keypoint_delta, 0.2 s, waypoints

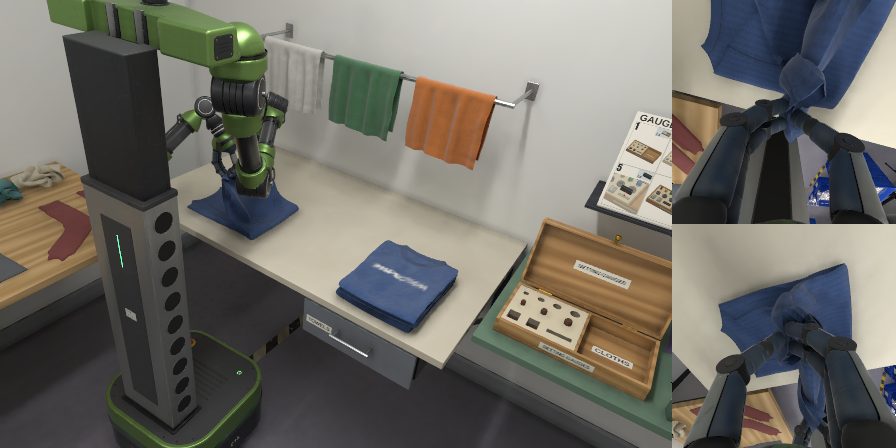R -213 850 1798, 0 100 0, 71 0 -70, 0, tips 0 -7 146, 12 9 146, -12 10 147. L -325 851 1636, 0 100 0, 92 0 -39, 1, tips 0 15 144, 12 -3 147, -12 -3 146. Base. Camera 1854, 4 53 84, 100 -8 0

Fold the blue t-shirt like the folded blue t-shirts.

R471520520498500500498500500t500520489i500487494m500484493 L471520520494500502502500498t500484493i500514493m500512494 B500501500
